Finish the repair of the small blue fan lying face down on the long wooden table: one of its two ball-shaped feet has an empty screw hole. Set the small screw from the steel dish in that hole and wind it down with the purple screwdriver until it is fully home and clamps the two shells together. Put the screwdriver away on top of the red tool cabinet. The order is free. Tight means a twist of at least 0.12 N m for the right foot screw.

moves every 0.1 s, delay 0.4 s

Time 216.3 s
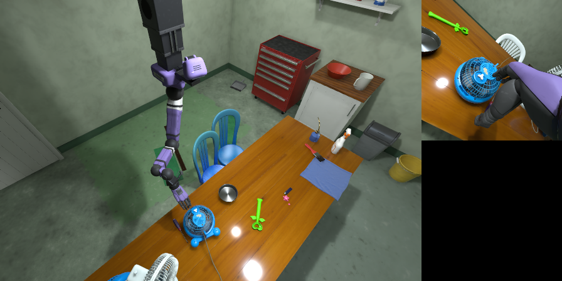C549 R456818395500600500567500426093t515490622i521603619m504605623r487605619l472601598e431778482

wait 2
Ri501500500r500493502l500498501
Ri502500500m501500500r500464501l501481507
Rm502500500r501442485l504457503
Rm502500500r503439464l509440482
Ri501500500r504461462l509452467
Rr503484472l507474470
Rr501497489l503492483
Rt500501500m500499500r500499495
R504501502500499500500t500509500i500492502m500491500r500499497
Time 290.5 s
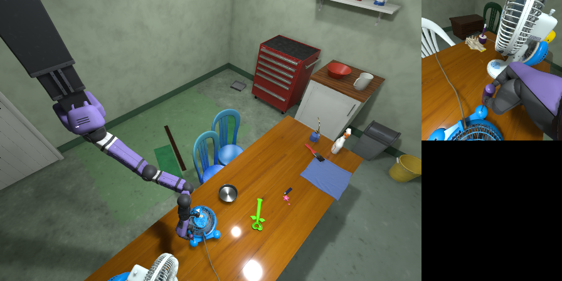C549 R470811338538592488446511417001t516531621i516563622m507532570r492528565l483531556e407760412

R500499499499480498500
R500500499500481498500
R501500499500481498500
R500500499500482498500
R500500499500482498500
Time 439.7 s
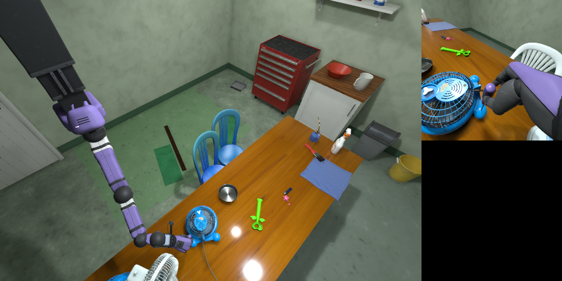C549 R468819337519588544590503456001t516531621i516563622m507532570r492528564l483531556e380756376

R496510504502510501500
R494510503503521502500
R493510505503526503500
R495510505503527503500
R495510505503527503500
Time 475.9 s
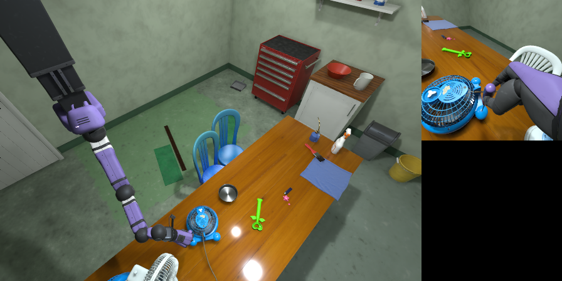C549 R469812341517590540590503456001t515531621i516563622m507532570r492528564l483531556e380761381

R500504499
R500505500
R500505500
R499504500
R499503500
R500503500
R500503499
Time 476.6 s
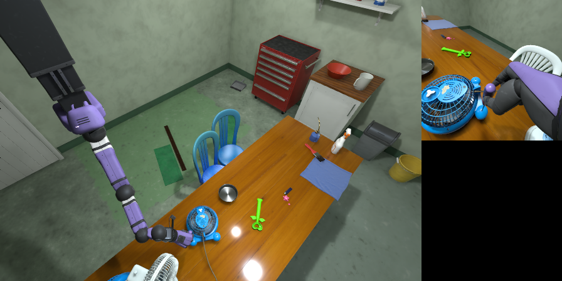C549 R469814341517590540590503456001t515531621i516563622m507532570r492528564l483531556e380761381

R499504497
R497506496501500499500
R496507496502500499500
R496507495502500499500
R497508495502500499500
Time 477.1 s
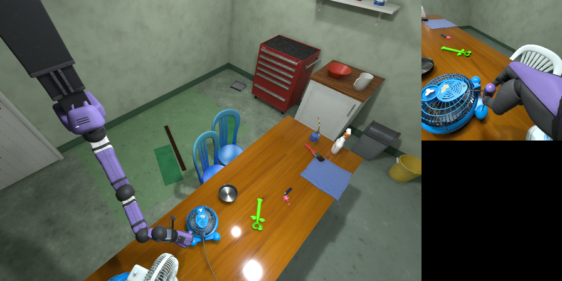C549 R469815340517590540590503456001t515531621i516563622m507532570r492528564l483531556e380761381

R497510496502500499500
R497510499
R496511503
R496511505
hold
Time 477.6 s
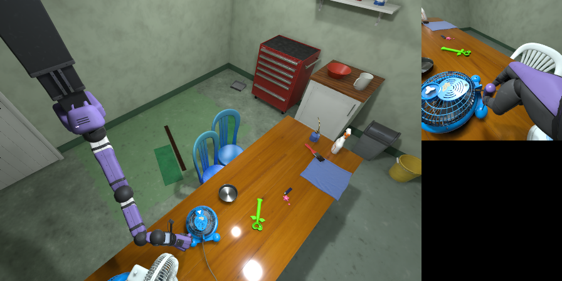C549 R468819338519588543590503456001t515531621i516563622m507532570r492528564l483531556e379758378

hold
hold
R499505505
R501500505
R503495508499500502500
R504490509497500502500
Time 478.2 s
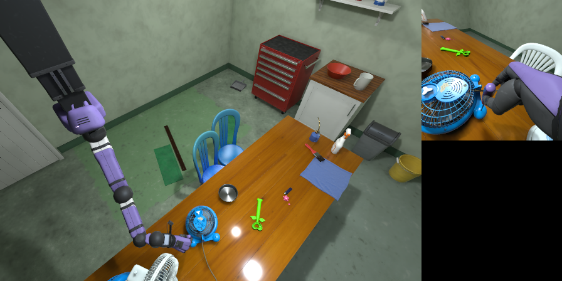C549 R467819337519588543590502456001t517531621i516563622m507532570r492528564l483531556e379757377

R504488509497500501500
R504487506498500501500
R503487504
R502487502
hold
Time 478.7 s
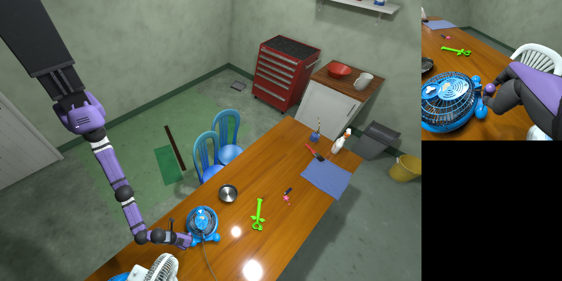C549 R468816340518589541590503455001t516531621i516563622m507532570r492528564l483531556e379760379

R500499499
R500503500
R500502500
Rt506537480
hold
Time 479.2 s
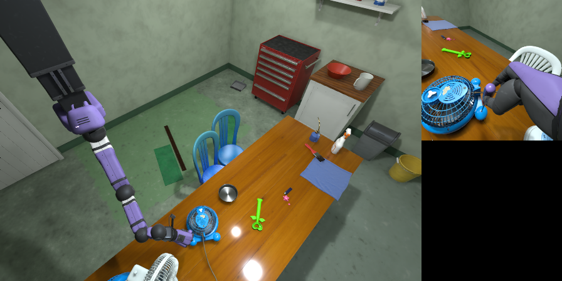C549 R469811341517590540590503456001t516531621i516563622m507532570r492528564l483531556e380761381

hold
hold
hold
R500502500
R500504500
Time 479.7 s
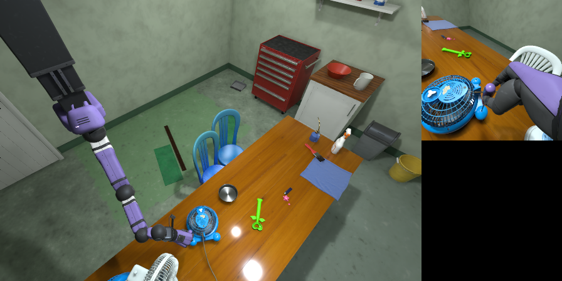C549 R469812341517590540590503456001t517531621i516563622m507532570r492528564l483531556e380761381

R500506500
R500505500
R500504500
R500503500
R500503500
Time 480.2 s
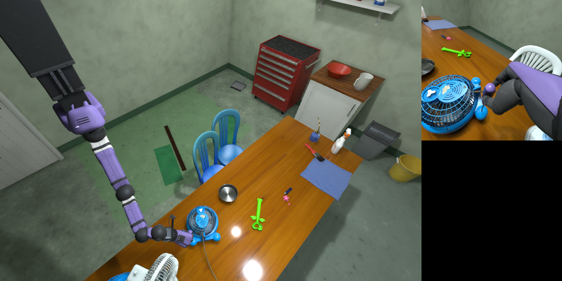C549 R469813341517590540590503456001t517531621i516563622m507532570r492528564l483531556e380761381

R500504499
R499505498501500500500
R497505497501500499500
R496507496502500499500
R496508495502500499500
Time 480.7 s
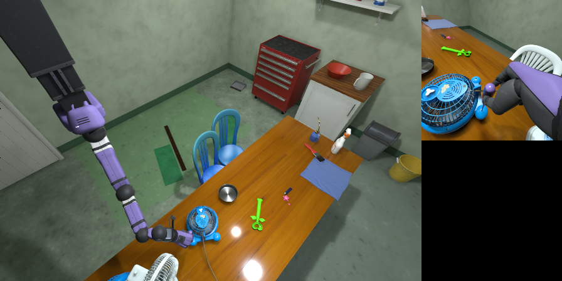C549 R469815341517590540590503456001t517531621i516563622m507532570r492528564l483531556e380761381

R497509494502500499500
R496509496502500500500
R496510500
R495512503
R495511505
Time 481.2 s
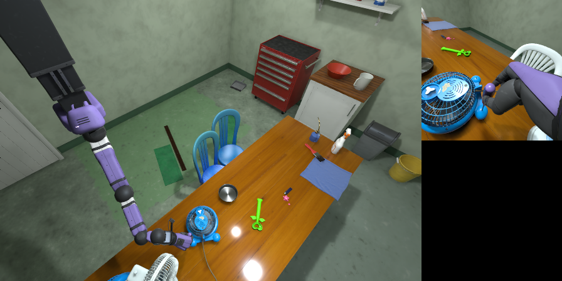C549 R468818339519589542590502456001t517531621i516563622m507532570r492528564l483531556e380759379

hold
Rt502538479
hold
R497509505501501501500
R496510505502510502500
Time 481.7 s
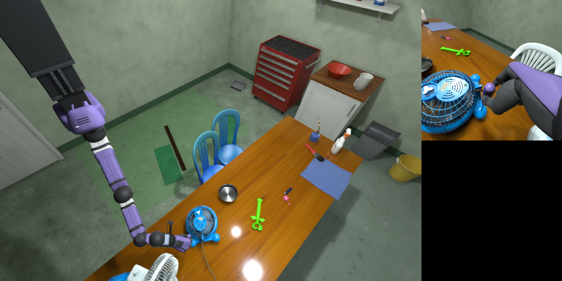C549 R467820337519588543590502456001t519531621i516562622m507532570r492528564l483531556e379758377

R494510504503520502500
R492511506503526502500
R493511505504529503500
R494511506504530504500
R495511505504530504500
R495510506503522503500
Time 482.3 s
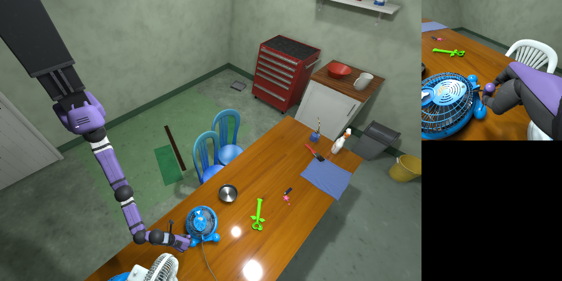C549 R467820337525587542583503444001t518531621i516563622m507532570r492528564l483531556e376765383

hold
hold
R498510505501501501500
hold
R498510506
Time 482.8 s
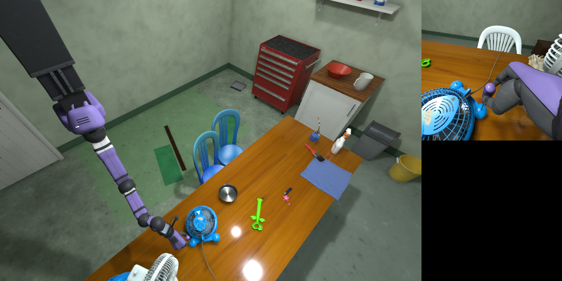C549 R465820336540586531547510412001t517531621i516563622m507532570r492528564l483531556e371778401

hold
R499510506501505502500
R498510506502515503500
R498510507502523504500
R497510508502526504500
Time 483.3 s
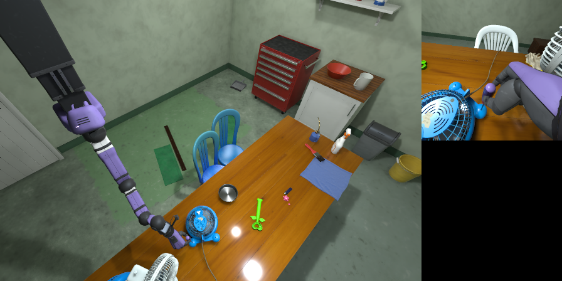C549 R465820336541586530544510411001t517531621i516563622m507532570r492528564l483531556e371779402

R498510508502525504500
R497510507502520504500
R498510506501514504500
R498510505501510503500
R499510505501509503500
